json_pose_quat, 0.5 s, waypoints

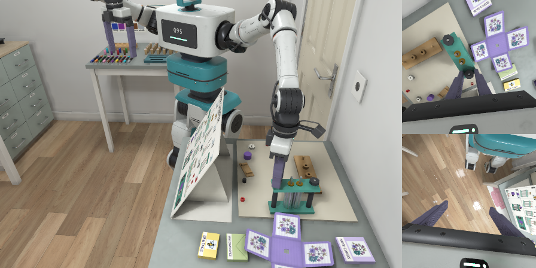R 354 -117 1167, 0 0 -100, 0 100 0, 128. L 406 636 933, 0 0 -100, 95 30 0, 33. Base. Camera 1054 912 1539, -63 -56 -55, -65 76 -3
{"right": {"position": [0.354, -0.117, 1.167], "rotation": [0.001, 0.000, 1.000, 0.001], "gripper": 0.128}, "left": {"position": [0.406, 0.636, 0.933], "rotation": [0.001, 0.591, 0.807, 0.000], "gripper": 0.033}, "base": [0.000, 0.000, 0.000]}

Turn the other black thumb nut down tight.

{"right": {"position": [0.355, -0.117, 1.167]}, "left": {"position": [0.406, 0.636, 0.934], "rotation": [0.000, 0.080, 0.997, 0.001]}}
